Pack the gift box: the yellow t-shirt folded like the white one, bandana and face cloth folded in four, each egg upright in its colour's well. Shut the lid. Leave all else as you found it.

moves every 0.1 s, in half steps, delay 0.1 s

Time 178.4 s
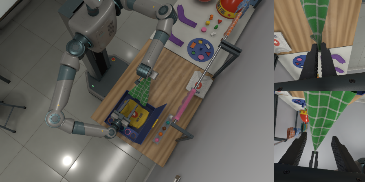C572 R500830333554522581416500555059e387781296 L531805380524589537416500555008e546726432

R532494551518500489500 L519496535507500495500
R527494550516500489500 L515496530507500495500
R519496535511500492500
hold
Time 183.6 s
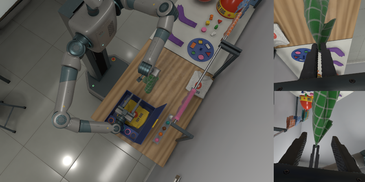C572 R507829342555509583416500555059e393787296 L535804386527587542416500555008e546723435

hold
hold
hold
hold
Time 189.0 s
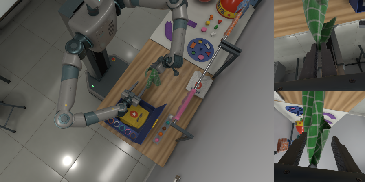C572 R515828364550540576417500555059e402774293 L532804391461587531438501421009e561726454

hold
hold
hold
hold
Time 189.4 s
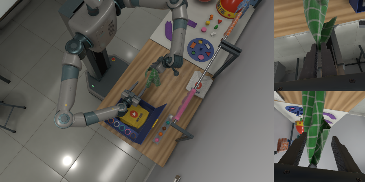C572 R515828364550540576417500555059e402774293 L532804391461587531438501421009e561726454

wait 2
R506498513502488500475
R512496522506476497500
R517494529508466497500
R520494531509462496500
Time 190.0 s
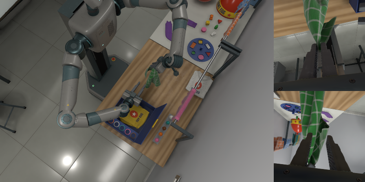C572 R516828366544538581412500548034e405775293 L532804391461587531438501421009e561726454

R518494531509462496500
R516494532509464496500
R515494530509464496500
R515496530509466496500
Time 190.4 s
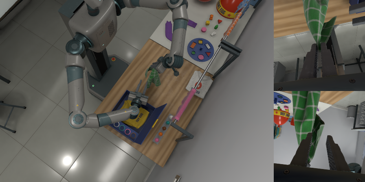C572 R519828370526533591404499528034e420780294 L532804391461587531438501421009e561726454

R514502534508476497500e576514515
R509508539e546508510
R506508544e528510507
R504510544e521512506
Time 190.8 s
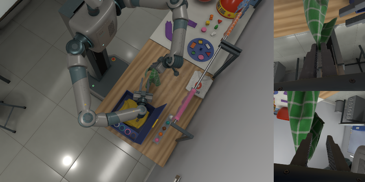C572 R522828376514529595401500514034e432783296 L533805391461587531438501421009e561726454

R502510546e519514507
R505510542498500500500
R503506530
hold
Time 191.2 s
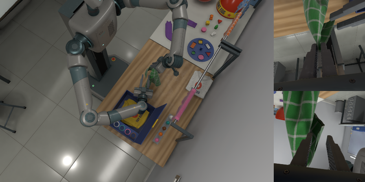C572 R522830383514529595401500514034e435784297 L532804391461587531438501421009e561726454

R499500506
hold
hold
hold
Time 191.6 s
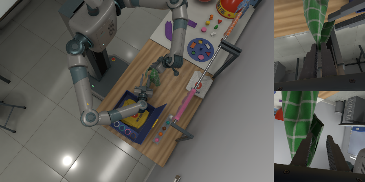C572 R522831384514529595401500514034e435784297 L532804391461587531438501421009e561726454

hold
hold
hold
hold
hold
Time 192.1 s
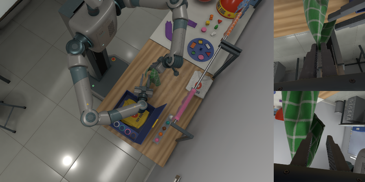C572 R523831384514529595401500514034e435784297 L532804391461587531438501421009e561726454

hold
hold
hold
R501500504500500500490
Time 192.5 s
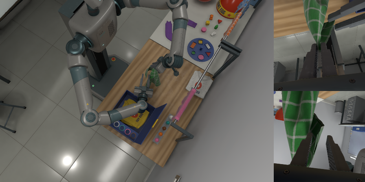C572 R522831384514529595401500514034e435784297 L532804391461587531438501421009e561726454

R499502506
R499504508500500500492
hold
hold
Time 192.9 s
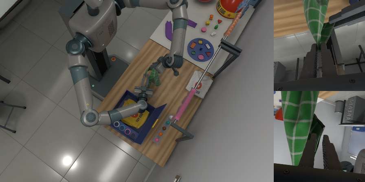C572 R523831384514529595401500514015e435785297 L532804391461587531438501421009e561726454

hold
R499498504500500500493
hold
hold
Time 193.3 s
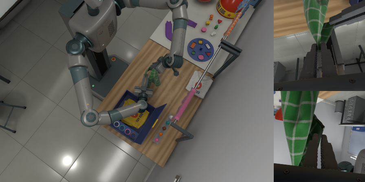C572 R523831384514529595401500514007e436785297 L532804391461587531438501421009e561726454

hold
R500498502500500500495
hold
hold
hold
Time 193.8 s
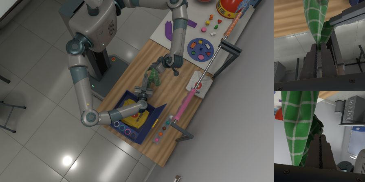C572 R523831384514529595401500514002e436785297 L532804391461587531438501421009e561726454

R499498504
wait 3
R495490495492504501500 L496494503500490500500
R490480488486506502500 L496488503500480500500
R485472482480508502500 L495484505498474500500e519510527
R483470483478508504500 L495482505498472500500e524518532
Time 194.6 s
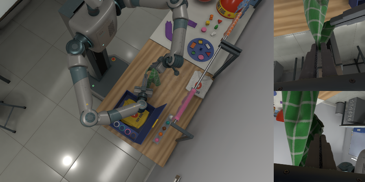C572 R522830383515532594401500516002e434783296 L532804391460587530442501419009e562726455

R485470482478508504500 L495482505498472500500e522516531
R487470482478508504500 L497482505500470502500
R487470482478508504500 L496482503500472502500
R485468484479508506500 L494482503500472500500e513504528
